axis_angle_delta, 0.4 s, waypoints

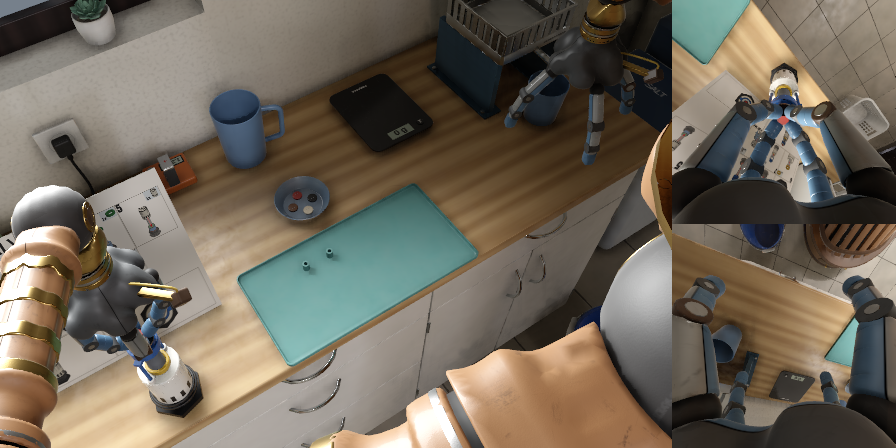R 424 -421 217, 0 0 -100, 64 77 0, 195, tips 0 -110 179, 109 0 179, 0 109 179, -109 0 179. L 640 408 243, 0 0 -100, -98 20 0, 12, tips 0 15 179, 16 0 179, 0 -17 178, -15 0 179. Camera 131 458 1050, 43 -39 -81, -72 -69 -5

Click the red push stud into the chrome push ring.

right position: 0.0 0.0 0.0; rotation: 0.97 -0.22 -0.09 0.1; thumb: 0.0 0.0 0.0; middle: 0.0 0.0 0.0
left position: 0.0 0.0 0.0; rotation: 0.84 -0.49 0.23 0.3; gripper: 1.4; thumb: 0.0 0.2 0.0; index: 0.2 0.0 0.0; middle: 0.0 -0.1 0.0; ring: -0.2 0.0 0.0
